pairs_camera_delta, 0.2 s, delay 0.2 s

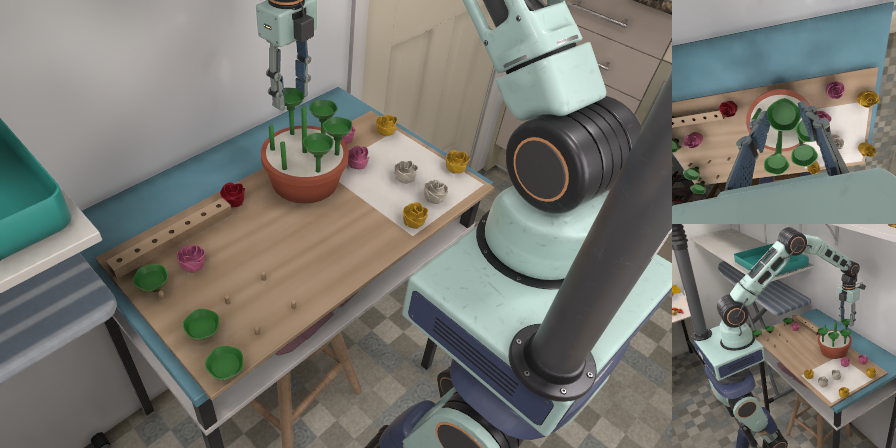R -89 -258 1106, -2 69 72, 66 -53 53, 51. Base. Camera 1586, 3 -70 -72

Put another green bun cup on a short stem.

position x=-1 y=+15 z=+15 grip=-6 | base forward=+0 left=+0 turn_left=+0.0
